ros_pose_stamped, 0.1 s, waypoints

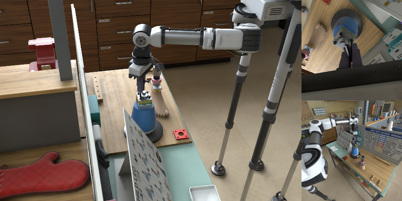R 754 207 1060, 1 -1 -100, 64 77 0, 4. Base. Camera 989 1282 1865, -20 -76 -62, -97 23 3
pose: {position: {x: 0.7539, y: 0.2071, z: 1.0596}, orientation: {x: 0.342, y: 0.940, z: -0.002, w: 0.005}}
gripper: {position: 0.0043}
base: {forward: 0.0000, left: 0.0000, turn_left: 0.000}

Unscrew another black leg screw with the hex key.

pose: {position: {x: 0.7540, y: 0.2081, z: 1.0676}, orientation: {x: 0.523, y: 0.852, z: -0.002, w: 0.004}}
gripper: {position: 0.0003}
base: {forward: 0.0000, left: 0.0001, turn_left: 0.000}
